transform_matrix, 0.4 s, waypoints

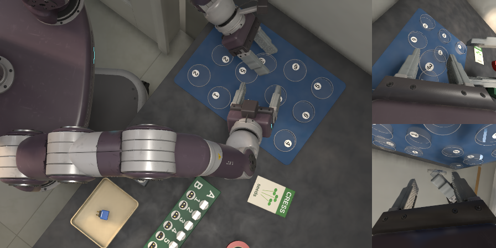R 545 9 100, 25 80 -54, -95 10 -30, 72. L 560 92 75, 69 -47 -54, -32 -88 36, 58. Base. Camera 387 -253 1326, -1 14 -99, 100 6 0
right matrix: 0.186 -0.949 0.253 0.545 -0.585 0.100 0.805 0.009 -0.789 -0.298 -0.537 0.100; gripper: 0.072
left matrix: 0.648 -0.316 0.693 0.560 0.077 -0.878 -0.472 0.092 0.758 0.359 -0.545 0.075; gripper: 0.058
base: 0.000 0.000 0.000

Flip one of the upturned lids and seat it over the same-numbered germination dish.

right matrix: 0.182 -0.948 0.262 0.545 -0.587 0.109 0.802 0.009 -0.789 -0.299 -0.537 0.100
left matrix: 0.739 0.073 0.670 0.558 0.557 -0.627 -0.545 0.077 0.380 0.776 -0.504 0.080; gripper: 0.055
base: 0.000 0.000 0.001
